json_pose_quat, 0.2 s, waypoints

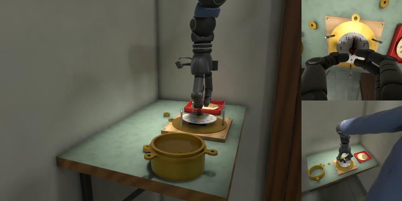R 678 -18 77, 0 0 -100, 74 -67 0, 12, tips 0 -18 159, 15 17 160, -15 17 160. Base. Camera 41 374 279, 92 -31 -23, -33 -94 -3
{"arm": {"position": [0.678, -0.018, 0.077], "rotation": [0.001, -0.915, -0.403, -0.003], "gripper": 0.012, "thumb": [0.000, -0.018, 0.159], "index": [0.015, 0.017, 0.160], "middle": [-0.015, 0.017, 0.160]}, "base": [0.000, 0.000, 0.000]}

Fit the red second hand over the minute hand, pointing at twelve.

{"arm": {"position": [0.674, -0.008, 0.077], "rotation": [-0.002, -0.927, -0.375, 0.000], "gripper": 0.013, "index": [0.015, 0.016, 0.160]}}
